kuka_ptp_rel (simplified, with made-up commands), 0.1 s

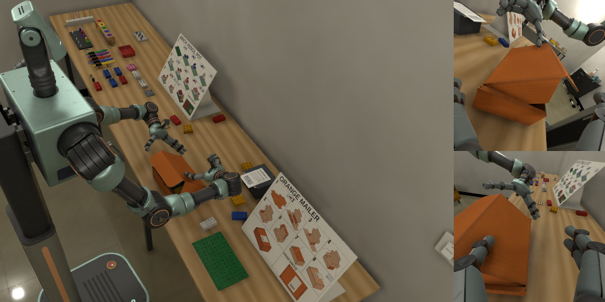R joints 22 7 64 73 -89 -13, 539 -82 924, 3 92 -40, 99 2 14, 115, tips 0 -67 146, 12 65 146, -12 65 146. L joints 27 8 42 77 -99 6, 486 99 881, -16 -95 -27, -87 0 50, 126, tips 0 102 126, 12 -102 129, -12 -102 129. Torso joints 806. Base. Camera -148 -1055 2158, 47 55 -69, 80 -60 6

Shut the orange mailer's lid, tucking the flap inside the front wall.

R: GRIP(115.7)
L: PTP_REL {A1 0.60, A2 -0.95, A3 -0.51, A4 -1.10, A5 -0.21, A6 0.61}
